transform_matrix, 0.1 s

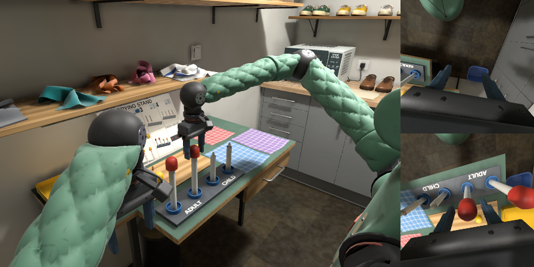R 668 27 206, 0 0 -100, 0 100 0, 59. L 461 418 263, 0 0 -100, 0 100 0, 71. Base. Camera 114 603 645, 61 -67 -42, -74 -67 0
right matrix: -1.000 0.003 -0.001 0.668 0.003 1.000 -0.001 0.027 0.001 -0.001 -1.000 0.206; gripper: 0.059
left matrix: -1.000 0.004 0.003 0.461 0.004 1.000 0.001 0.418 -0.003 0.001 -1.000 0.263; gripper: 0.071
base: 0.000 0.000 0.000

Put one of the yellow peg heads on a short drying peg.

right matrix: -1.000 0.003 -0.001 0.668 0.003 1.000 -0.002 0.027 0.001 -0.002 -1.000 0.216
left matrix: -1.000 0.004 0.004 0.461 0.004 1.000 0.001 0.418 -0.004 0.001 -1.000 0.263
